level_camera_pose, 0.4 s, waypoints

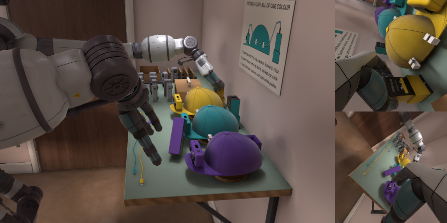R -34 325 590, 43 90 5, -10 0 99, 119, tips 21 -14 152, 30 130 154, 6 130 155. L 256 448 1418, 63 78 7, -13 1 99, 51, tips 17 -22 153, 28 -92 155, 5 -94 155. Base. Camera 573, 0 39 92, 100 0 0
R492581397543590505490500599119t500500500i500500500m500500500 L564612604563578507487501599051t500500500i500500500m500500500 B500500500

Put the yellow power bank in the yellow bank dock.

R493582398543590505490500599119 L564611604563578507487501599053t501501500i500499500m500499500
